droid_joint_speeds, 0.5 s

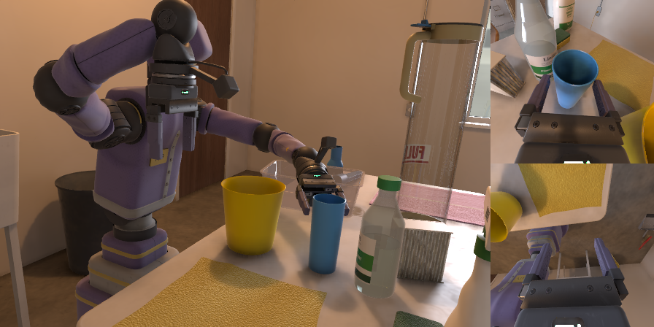R joints 141 58 -103 75 -75 116 -162, 380 -317 1007, 0 0 -100, 0 -100 0, 68. L joints 87 21 -82 70 -78 19 -26, 557 -62 869, 52 -78 -33, -83 -56 0, 68. Torso joints 213. Camera 736 -777 1126, -44 87 -24, 89 46 5

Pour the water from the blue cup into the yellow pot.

[0.00, 0.00, 0.00, 0.00, 0.00, 0.00, 0.00, 0.00, -0.06, -0.28, 0.15, -0.39, 0.13, 0.10, -0.30, 0.00, 0.000]
